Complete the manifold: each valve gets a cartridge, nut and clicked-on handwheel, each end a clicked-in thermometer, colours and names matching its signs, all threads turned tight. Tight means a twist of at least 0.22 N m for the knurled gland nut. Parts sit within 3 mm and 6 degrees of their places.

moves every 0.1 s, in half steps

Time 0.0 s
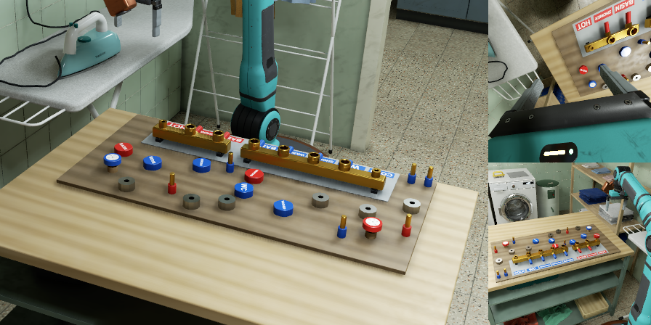C529 R441675739500600500586500449110

R501498502
B502505500
B506516500
B512531500
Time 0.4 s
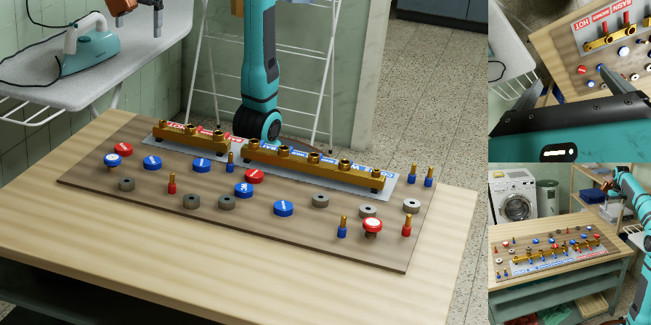C529 R443675736500600500586500449110

B517544500
B520551500
B520552500
B518547500
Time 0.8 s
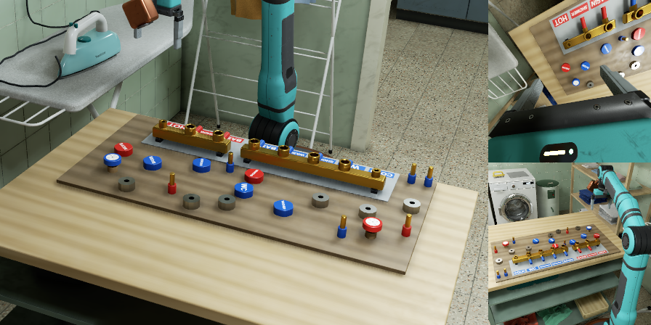C529 R458675718500600500586500449110

B514536500
B508521500
hold
hold
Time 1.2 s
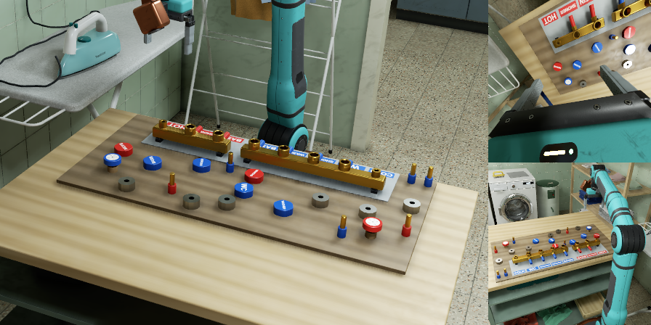C529 R463675712500600500586500449110

hold
hold
hold
hold
hold
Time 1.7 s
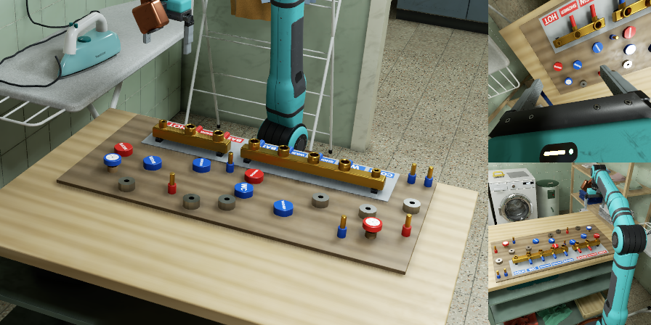C529 R463675712500600500586500449110

E493506
E470525
E438552
E409576
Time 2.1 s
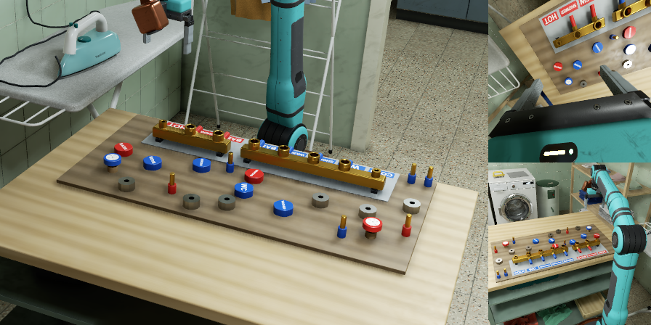C529 R463675712500600500586500449110

E397586
E407578
E437553
hold
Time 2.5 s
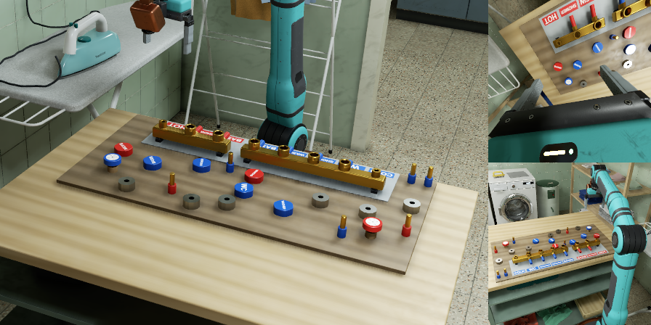C529 R463675712500600500586500449110

hold
hold
hold
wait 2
R504516484500498500460
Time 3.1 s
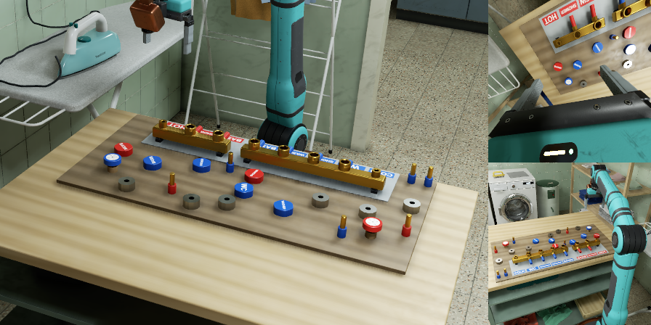C529 R463675712500600500586500449110

R507534464500498500460
R512560437500496500460
R513576423500496500460
R518586414498494501468
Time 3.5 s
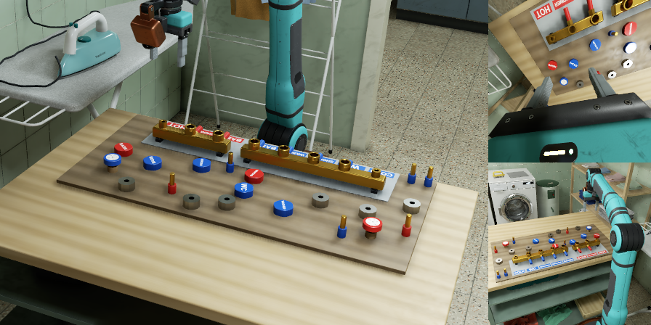C529 R464684703500600500587500451064

R516588411498492501500
R516588409498492501500
R515588410500492500500
R516590409500492500500
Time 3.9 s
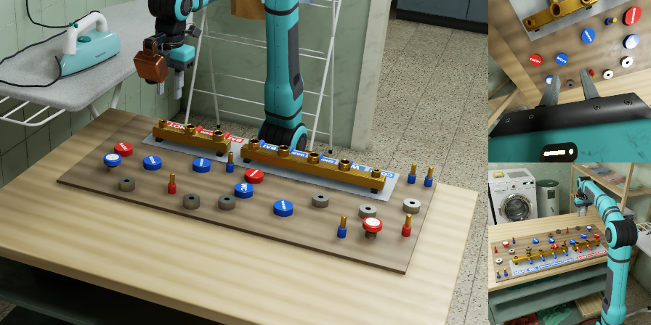C529 R467699687500600500589500455038

R517590409500490500500
R518590409497490499500
R516588411497492499500
R514584415497494499500
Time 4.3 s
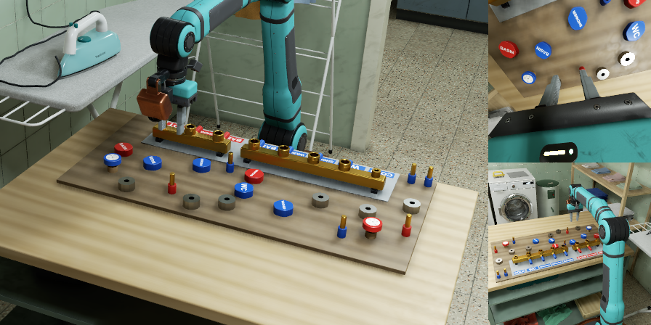C529 R469715672500600500592500460038

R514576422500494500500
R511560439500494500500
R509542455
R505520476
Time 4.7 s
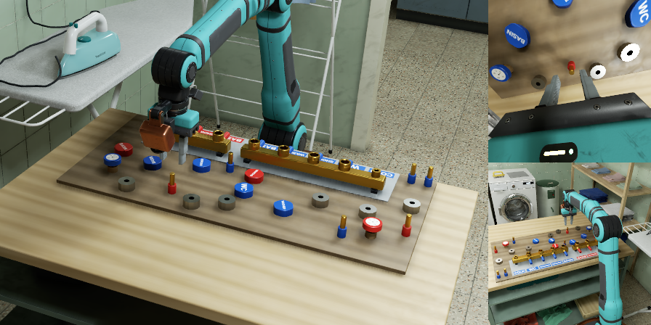C529 R471727660500600501593500463038

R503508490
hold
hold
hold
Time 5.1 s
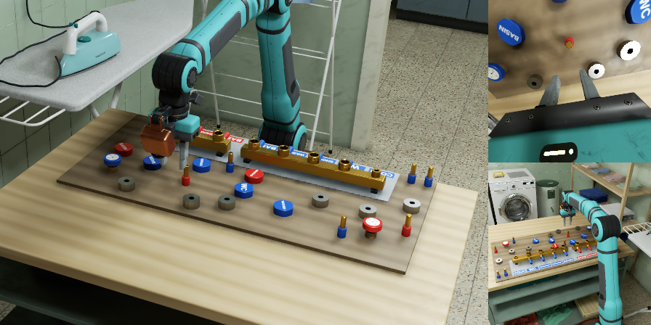C529 R472728658500600500593500463038

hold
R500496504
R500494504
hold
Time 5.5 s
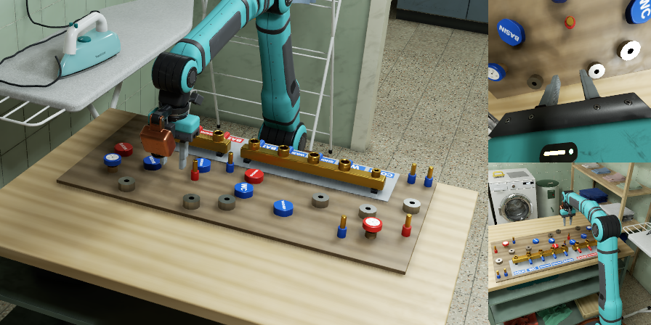C529 R471728659500600500593500463038

hold
hold
R516498524
R532500548498498501500
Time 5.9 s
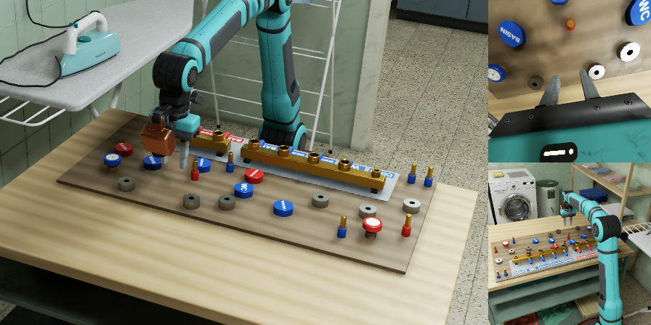C529 R472728659500600500593500463038

R551498574
R560498586
R556498577
R542498559
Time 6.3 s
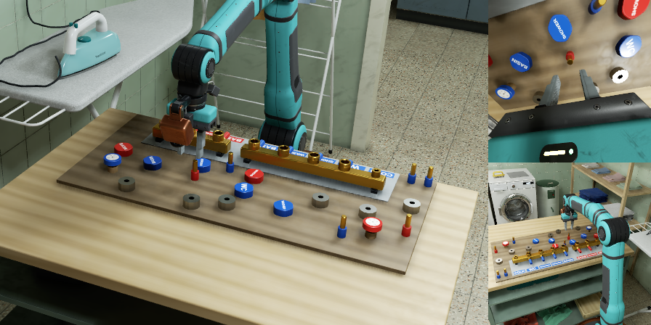C529 R482728673500600499593500464038

R524498536
hold
hold
hold
R501516502
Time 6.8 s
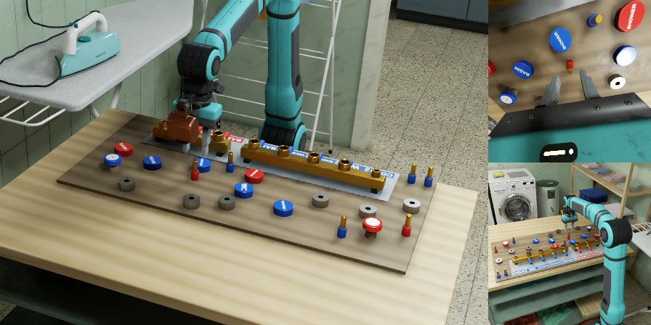C529 R484728676500600499593500464038

R501534502502502499500
R501548502
R500550500
R501538502
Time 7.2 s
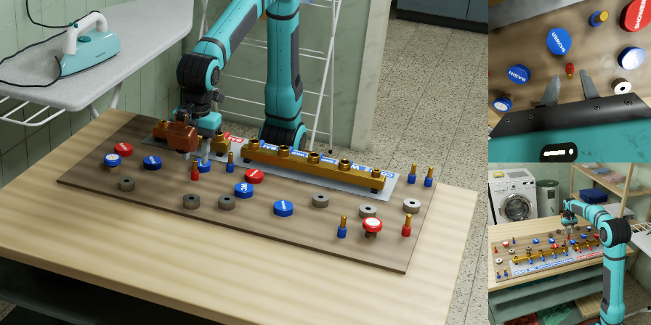C529 R484735676500600500593500463038

R501526502
hold
hold
hold
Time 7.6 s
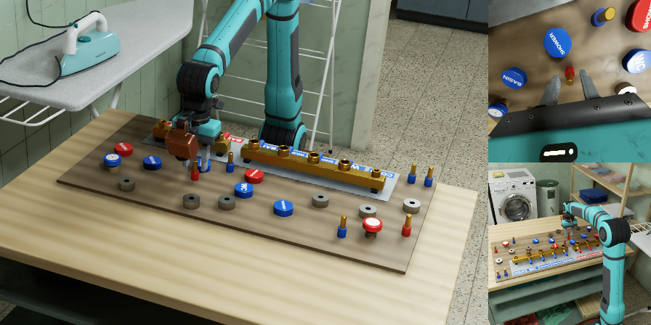C529 R484739676500600500593500463038

R501498502500500500462
hold
hold
hold
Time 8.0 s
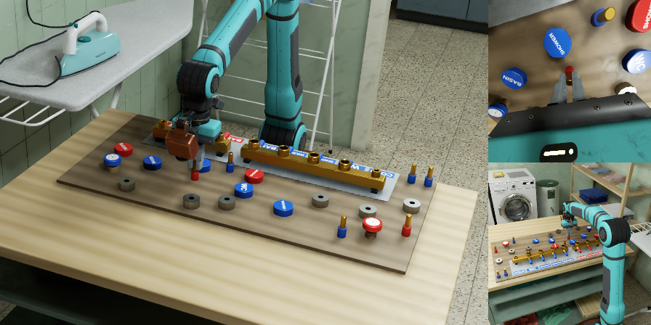C529 R484739676500600501593500463011

hold
hold
R499470503
R498442507
R498426522
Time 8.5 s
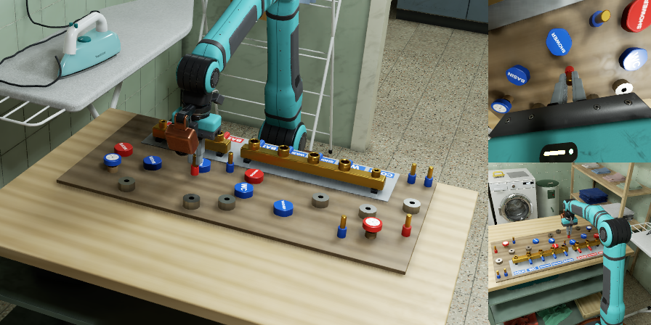C529 R484734676500600500593500463010

R496430545
R490442577
R486450607
R484454627
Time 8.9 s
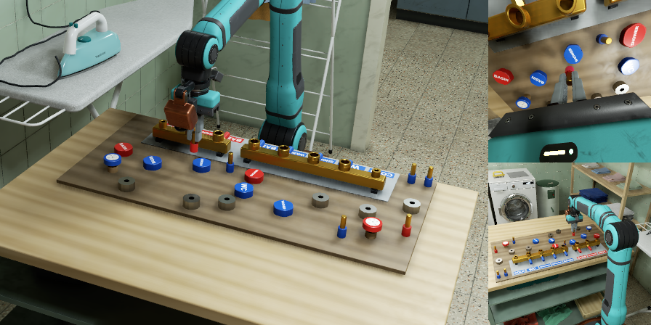C529 R482725687500600500593500463010

R483456631
R484464627
R484472618
R489484597
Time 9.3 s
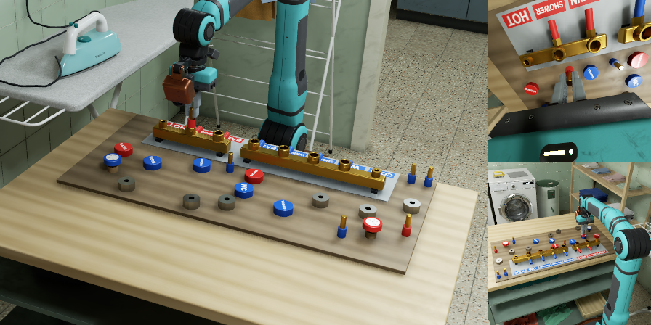C529 R479718711500600500593500463010

R492490572
R497494540
hold
hold
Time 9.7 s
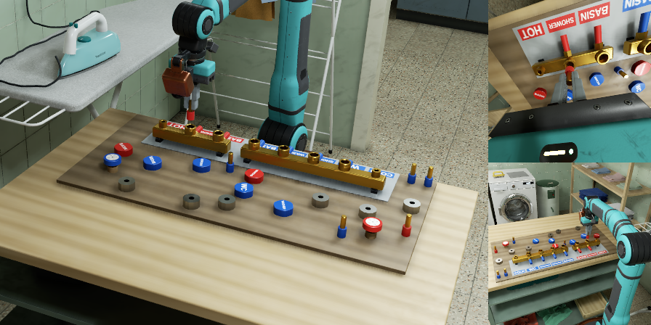C529 R478718717500600501593500463010

hold
R501512502
R501528504498498501500
R501534502
R503530501
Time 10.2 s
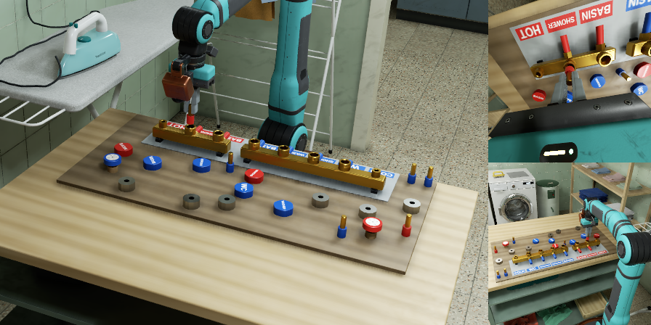C529 R478722718500600500593500464010

R503532501
R501536502
R501530502
hold
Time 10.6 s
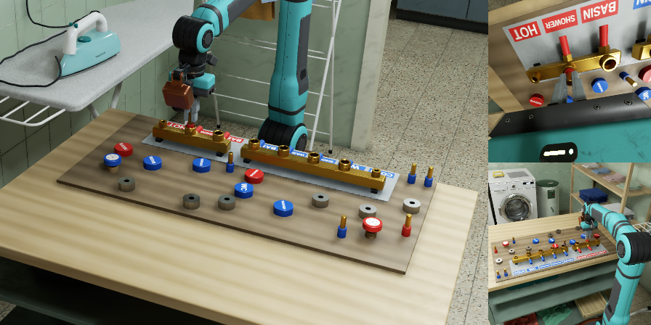C529 R478728718500600500593500464010

hold
hold
R501500502500500500528
hold
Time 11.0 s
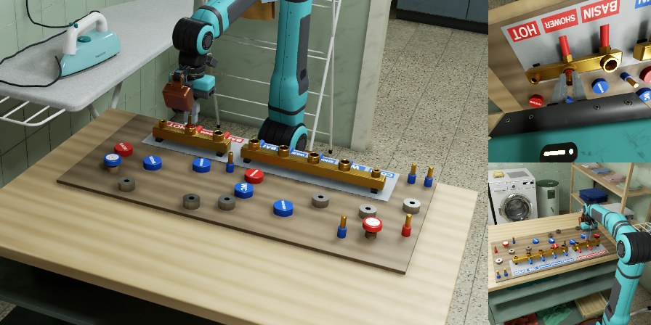C529 R478728718500600500593500464011

hold
hold
R503482501
R503456501
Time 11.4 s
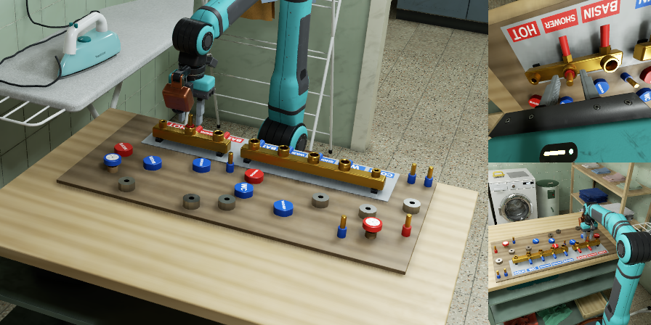C529 R478728718500600500593500464038

R509438495
R519438482
R538460460
R561490436
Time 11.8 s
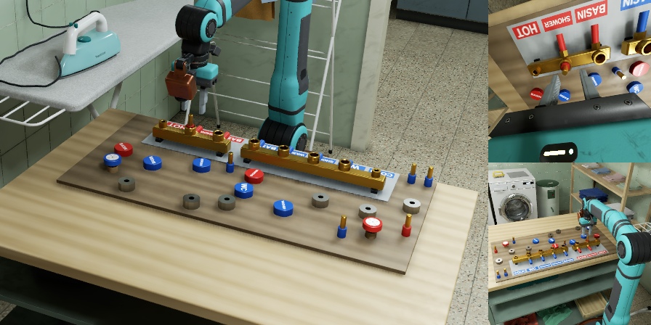C529 R481719715500600500593500464038

R577516417
R587532409
R587538409
R585538414
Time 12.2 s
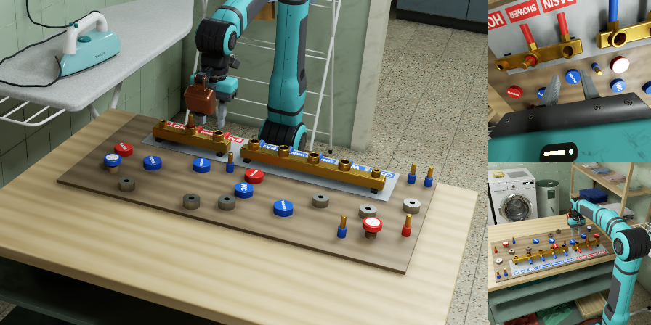C529 R493722702499600500593501464038

R572532425
R556524444
R536514465
R517506483
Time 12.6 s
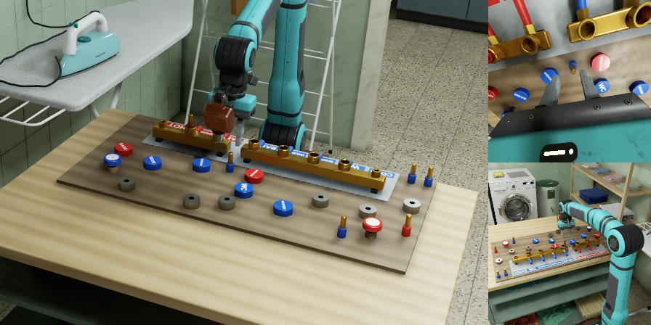C529 R505728689499600500593501464038

R507502495
hold
hold
hold
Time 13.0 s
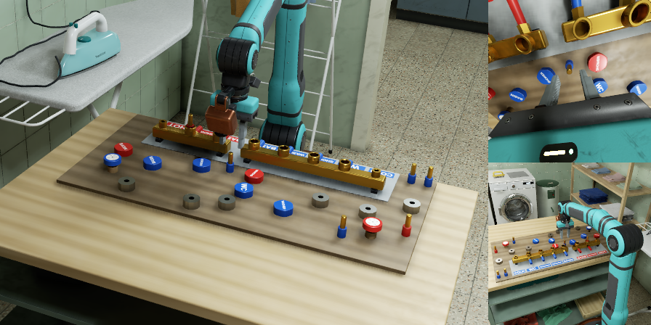C529 R506728688500600500593500464038

R498516501
R498534501
R498550501
R499550503
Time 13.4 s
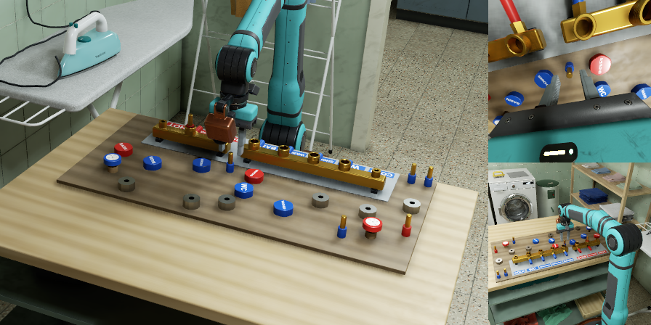C529 R505734688500600500593500464038

R499538503
R499526503
hold
hold
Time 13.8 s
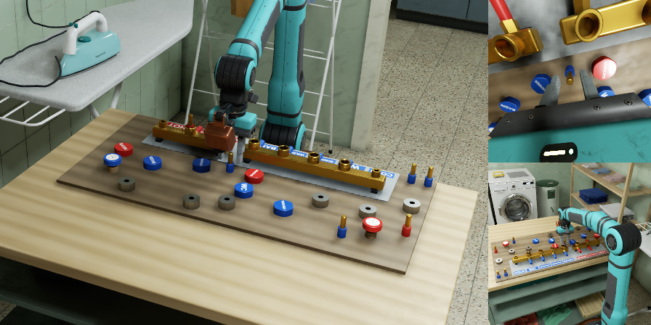C529 R505739688500600500593500464038

hold
R501498504500502500462
hold
hold
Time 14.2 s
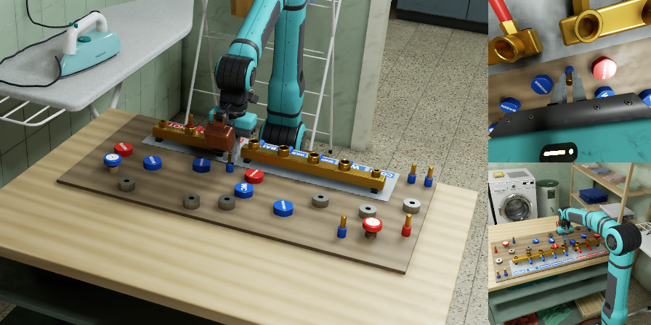C529 R505739688500600500593500463010

hold
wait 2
R501468502
R504438505
R517406517
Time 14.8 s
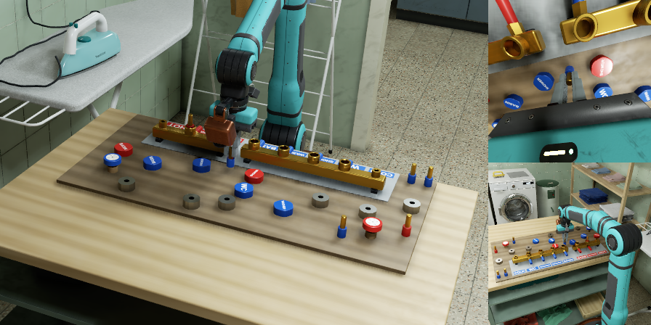C529 R506733688500600500593500463010

R534394532
R554410550
R567434561
R564464558
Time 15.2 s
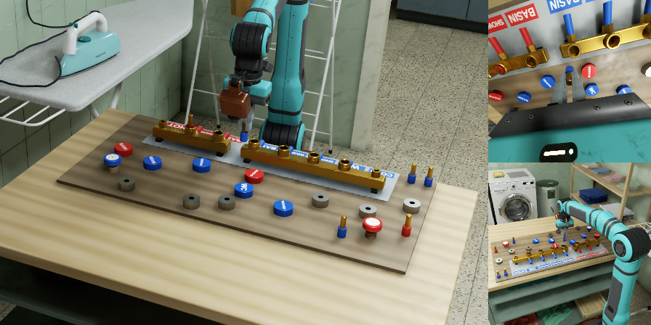C529 R515719696499600500593500463010

R551480548501500497500
R531492531
hold
hold
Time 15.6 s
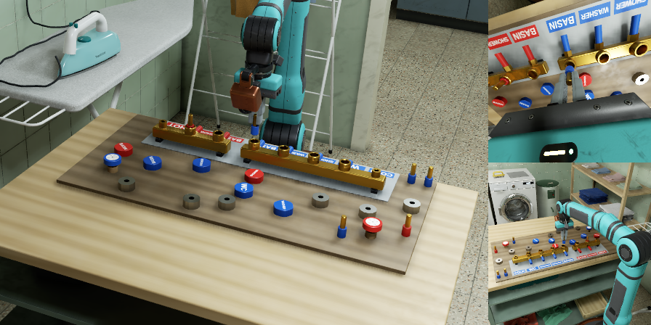C529 R520718701501600500593500463010

hold
R501496502
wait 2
R501512502
R502528499
R502534499499498503500
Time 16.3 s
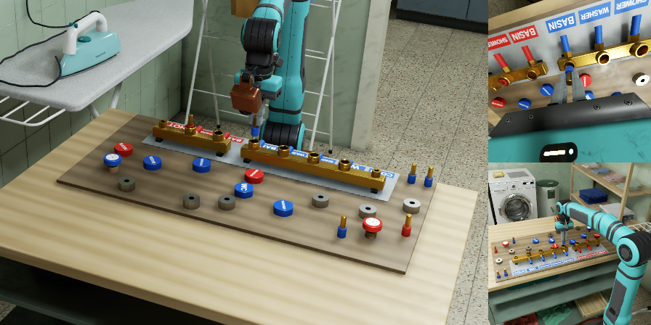C529 R520720701501600500593500463010

R500530500
R501532504
R501536502
R501532502
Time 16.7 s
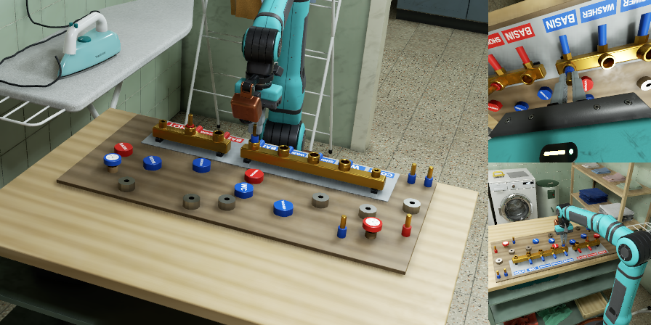C529 R520726701499600500593500464010

hold
hold
hold
R499500503500500500528
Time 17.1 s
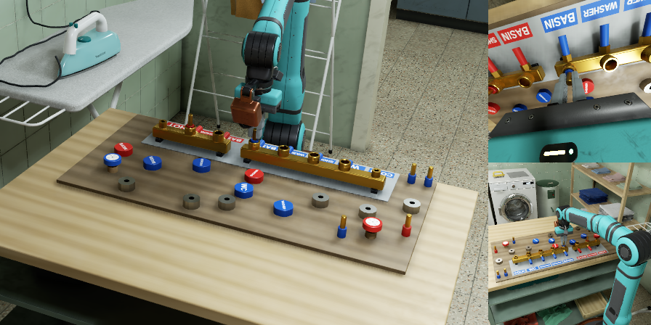C529 R520728701499600500593500464010

hold
hold
R501496502
R501482502
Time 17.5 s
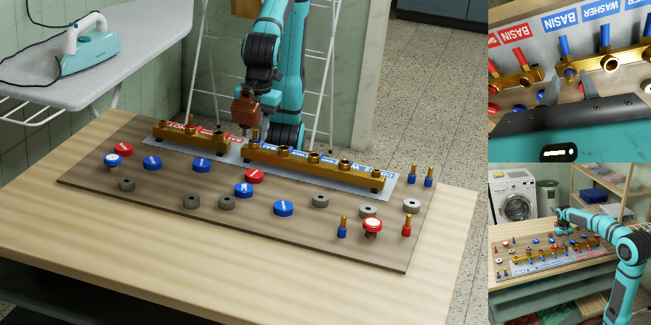C529 R520728701499600500593500464038

R501456502
R506438493
R514436482
R528456457
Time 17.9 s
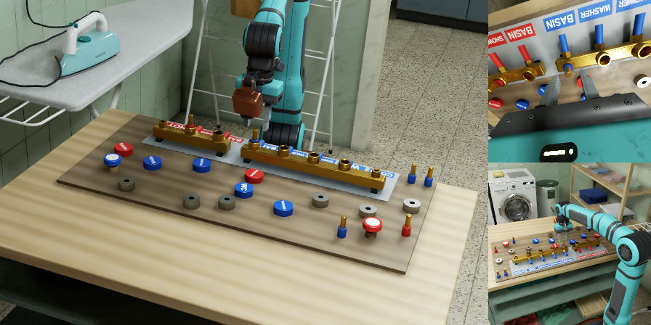C529 R521720700499600500593500464038

R544482430
R556502407
R564512394
R567514391
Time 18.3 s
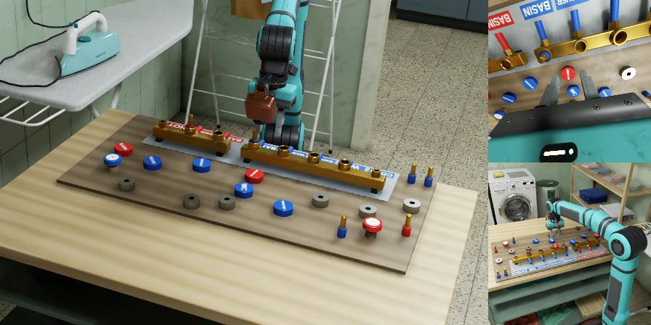C529 R528719688499600500593501464038

R567514391499502498500
R568514392
R568514392
R569514391
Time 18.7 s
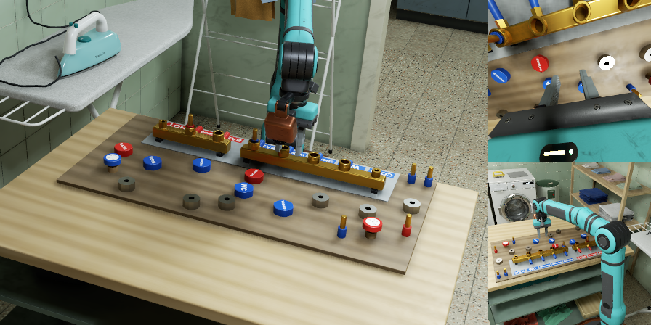C529 R540721669500600500593501463038

R569514391
R569514391
R567512392
R567512392
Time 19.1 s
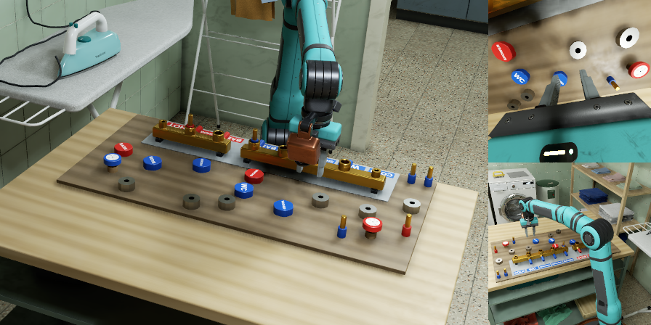C529 R553724648500600500593500463038

R566512390
R566514394
R562512400
R551510417
